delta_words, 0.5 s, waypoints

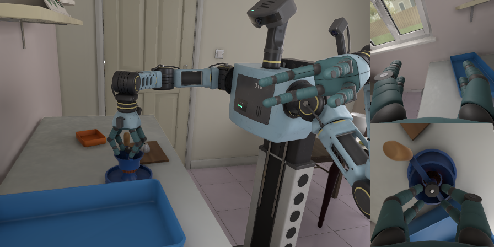R -163 370 808, 1 100 0, 96 -1 -28, 33, tips 18 -25 130, 19 25 131, -19 25 131, -19 -25 131. L 178 71 417, -87 22 -43, -37 26 89, 112, tips 19 66 131, 19 -66 131, -19 -66 131, -19 66 131. Base. Camera 495, 2 31 95, 100 -7 0

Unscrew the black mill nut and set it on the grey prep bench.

R left 12 away 16 cw 72 open 1t500500500i500500500m500501500r500500500 L right 0 B500500500
